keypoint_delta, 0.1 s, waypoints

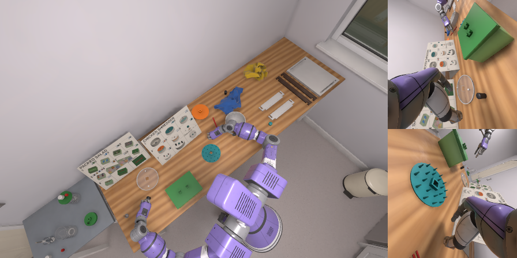R 13 1417 550, -34 85 39, -78 -3 -63, 25, tips 15 19 124, 16 75 125, 6 44 74, -10 40 66. L -444 1284 22, -53 81 25, -43 0 -90, 35, tips 15 -13 124, 15 -81 125, 6 -44 74, -10 -40 66. Base. Camera 1471, -8 92 39, 100 9 0

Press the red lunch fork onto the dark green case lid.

R514509554536500509517501522t500501500i500500500m500500500r500500500 L500500501501499503497499495t500501500i500500500m500500500r500500500 B500500500
